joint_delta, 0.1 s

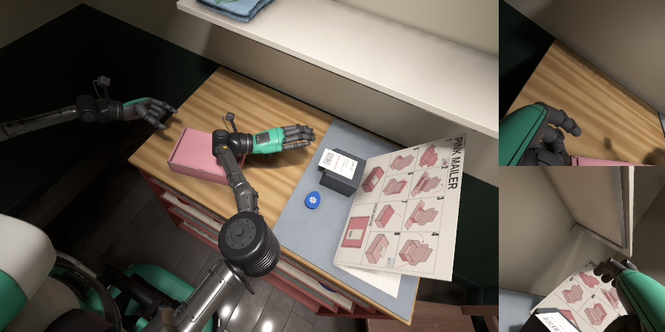R joints 110 17 -120 71 30 -100 113, 703 -241 998, 42 -61 -68, 38 -56 74, 96, tips 15 -36 106, 21 130 107, 4 130 108, -12 130 104, -31 124 84. L joints 73 67 -67 106 83 -28 88, 604 152 990, 19 -92 -35, -91 -29 29, 55, tips 15 1 124, 15 -94 125, 6 -44 74, -10 -40 66, -22 -39 60. Torso joints 210. Base. Camera 233 -308 1640, 46 19 -87, 48 -88 6

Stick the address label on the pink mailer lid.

R481489493441491503499500t500499499i500500500m499500500r500500500l500500500 L499501500500502501498501t499500500i500500500m500500500r500500499l500500500 B500500500
